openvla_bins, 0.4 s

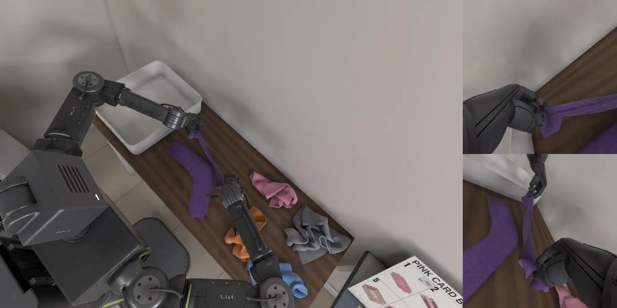R -24 134 954, -13 45 88, 8 -88 46, 0, tips 12 35 104, 18 48 105, 3 47 105, -10 42 103, -24 44 92. L -163 -107 1056, -13 45 88, -62 66 -43, 0, tips 14 -42 100, 25 -46 104, 4 -47 104, -10 -42 102, -23 -44 92. Base. Camera 1828, 13 -45 -89

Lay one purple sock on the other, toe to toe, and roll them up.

97 148 133 128 128 128 1 128 128 128 128 128 128 128 128 128 128 128 128 128 128 128 97 148 133 128 128 128 0 128 128 128 128 128 128 128 128 128 128 128 128 128 128 128 128 128 128
